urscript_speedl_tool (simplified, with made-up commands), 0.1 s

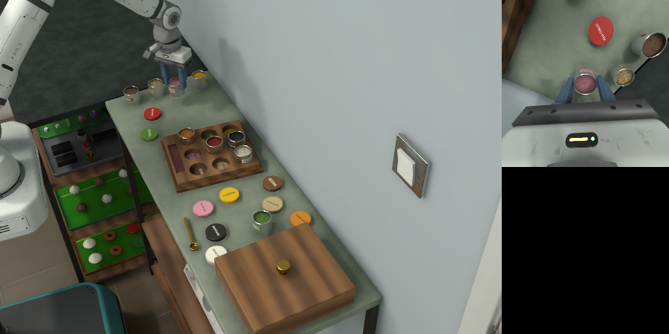R -261 1110 1544, 1 100 1, -88 1 47, 43. Base. Camera 1186, -3 68 73, 100 4 0

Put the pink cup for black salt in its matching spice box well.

speedl(in_tool([0.147, -0.128, -0.085, 0.00, 0.00, 0.00]), a=5)
rq_move(180)
set_base([0.000, 0.000, 0.00])
